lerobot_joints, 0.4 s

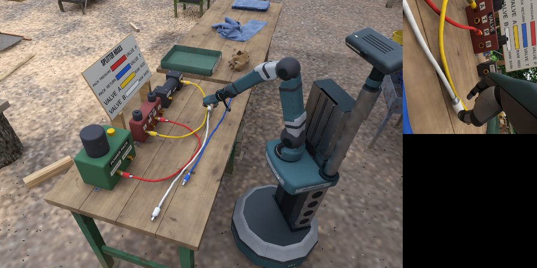R joints 55 11 125 -4 -47, 348 -436 871, -18 -50 -84, 94 -33 0, 17, tips 15 24 124, 15 70 125, 6 44 74. Torso joints 476. Base. Camera 715 839 1872, -18 -71 -68, -97 24 0
{"j1.pos": 55.0, "j2.pos": 11.1, "j3.pos": 125.2, "j4.pos": -3.8, "j5.pos": -46.6, "grip.pos": 18, "thumb_x.pos": 15.2, "thumb_y.pos": 24.2, "thumb_z.pos": 124.3, "index_x.pos": 15.1, "index_y.pos": 69.5, "index_z.pos": 125.4, "middle_x.pos": 6.5, "middle_y.pos": 43.6, "middle_z.pos": 74.4, "t1.pos": 476.2, "forward.pos": 0.0, "left.pos": 0.0, "turn_left.pos": 0.0}

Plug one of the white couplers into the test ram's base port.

{"j1.pos": 57.1, "j2.pos": 16.2, "j3.pos": 122.9, "j4.pos": -6.8, "j5.pos": -46.8, "grip.pos": 18, "thumb_x.pos": 15.1, "thumb_y.pos": 24.4, "thumb_z.pos": 124.3, "index_x.pos": 15.0, "index_y.pos": 69.6, "index_z.pos": 125.4, "middle_x.pos": 6.4, "middle_y.pos": 44.0, "middle_z.pos": 73.7, "t1.pos": 476.2, "forward.pos": 0.2, "left.pos": 0.0, "turn_left.pos": 0.0}
